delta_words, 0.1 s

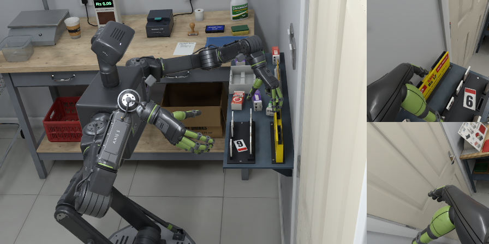R -24 827 1122, 87 37 33, 26 23 -94, 96, tips 15 -12 123, 21 106 124, 4 106 125, -13 107 122, -28 104 102. L 196 1038 1530, -24 95 -18, -78 -8 62, 96, tips 15 13 123, 23 -104 125, 6 -106 125, -10 -40 66, -21 -40 59. Base. Camera 1188, -6 58 81, 100 10 0

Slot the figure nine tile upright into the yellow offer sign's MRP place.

R right 0 tipaway 0 L left 15 down 4 near 11 tipaway 1 cw 9t500500500i500498500m500499500r500500500l500500500
